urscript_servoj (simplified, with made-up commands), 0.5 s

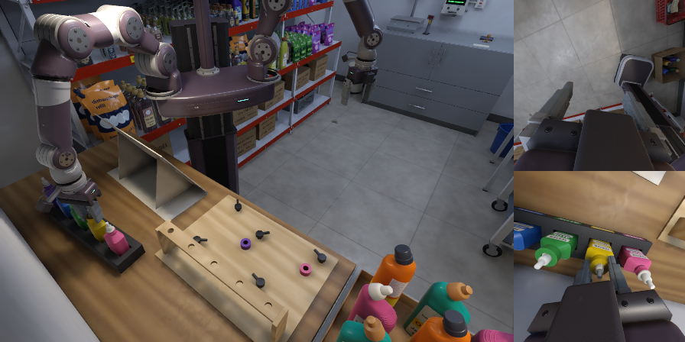R joints 45 42 33 82 1 23 164, 347 -474 131, 0 1 -100, 50 87 1, 33. L joints 60 14 27 103 0 36 -60, 239 499 295, 0 0 -100, 0 -100 0, 94. Torso joints 904. Base. Camera 1036 -225 762, -72 29 -64, 36 93 1
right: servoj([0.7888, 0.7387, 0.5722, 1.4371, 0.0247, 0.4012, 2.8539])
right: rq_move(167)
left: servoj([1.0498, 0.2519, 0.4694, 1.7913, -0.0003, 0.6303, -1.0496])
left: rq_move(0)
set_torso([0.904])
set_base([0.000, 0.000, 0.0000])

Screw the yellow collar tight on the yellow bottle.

right: servoj([0.7830, 0.7330, 0.5786, 1.4355, 0.0038, 0.4008, 1.9276])
right: rq_move(134)
